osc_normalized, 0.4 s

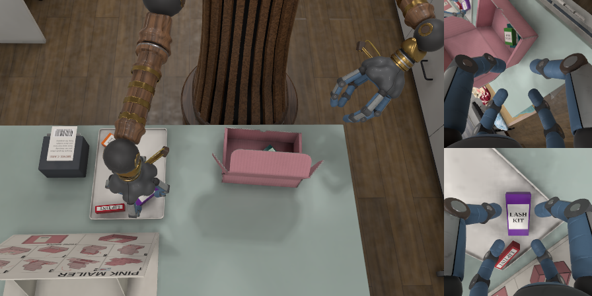R 677 -365 888, 0 0 -100, 100 -9 -1, 78, tips 0 -49 179, 49 0 179, 0 48 179, -49 0 179. L 479 231 1035, 37 -60 -71, -86 6 -50, 60, tips 0 40 179, 40 0 179, 0 -40 179, -40 0 179. Base. Camera 1035 -171 2040, -40 4 -92, 2 100 4

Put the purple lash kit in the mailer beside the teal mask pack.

[0.003, 0.005, -0.155, -0.006, -0.002, 0.000, 0.21, 0.000, -0.010, 0.006, 0.018, 0.000, 0.006, 0.000, 0.024, 0.006, -0.018, 0.000, 0.006, 0.002, 0.000, -0.001, 0.000, 0.000, 0.000, 0.39, 0.000, 0.000, 0.000, 0.000, 0.000, 0.000, 0.000, 0.000, 0.000, 0.000, 0.000, 0.000, 0.000, 0.000, 0.000]
